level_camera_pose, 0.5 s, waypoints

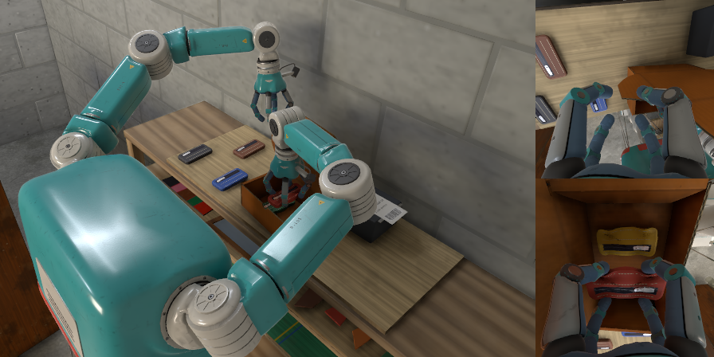R 71 755 943, 5 100 5, -99 4 16, 57, tips 0 -35 123, 36 0 123, 0 36 123, -36 0 123. L 31 632 1120, 11 98 -17, 98 -14 -15, 45, tips 0 29 123, 29 0 123, 0 -29 123, -29 0 123. Base. Camera 853, 2 60 80, 100 -3 0
R518689486505600505401504516057t500500500i500500500m500500500r500500500 L508658530511598483598486485045t500500500i500500500m500500500r500500500 B500500500

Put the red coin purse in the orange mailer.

R519702486505600505401505516055t500502500i499500500m500498500r501500500
